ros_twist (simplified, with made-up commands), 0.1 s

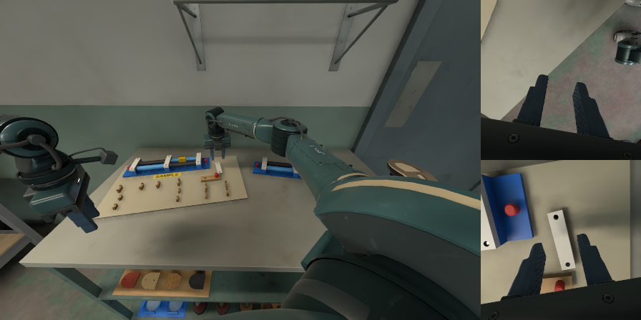R 644 -382 877, 18 -8 -98, -43 -90 -1, 38. L 486 58 970, 0 1 -100, -99 16 0, 30. Base. Head -40 34. Camera 97 -57 1287, 63 -53 -56, -65 -76 0

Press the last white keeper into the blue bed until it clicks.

right_twist: {linear: {x: 0.000, y: 0.000, z: 0.000}, angular: {x: 0.00, y: 0.00, z: 0.00}}
right_gripper: {position: 0.038}
left_twist: {linear: {x: 0.000, y: 0.000, z: 0.000}, angular: {x: 0.00, y: 0.00, z: 0.00}}
left_gripper: {position: 0.030}
cmd_vel: {linear: {x: 0.000, y: 0.000}, angular: {z: 0.00}}
head: {pan: 0.00, tilt: 0.00}
